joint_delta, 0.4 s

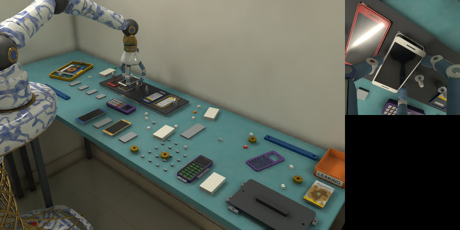R joints -28 70 -51 73 56 62 61, 631 8 850, 0 1 -100, -2 -100 -1, 72, tips 0 -45 147, 38 22 147, -38 22 147. Torso joints 580. Base. Camera -365 -1036 1516, 67 53 -51, 63 -77 2

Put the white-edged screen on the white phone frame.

R502511506497502487497485t500504499i499498500m500498500 B500500500
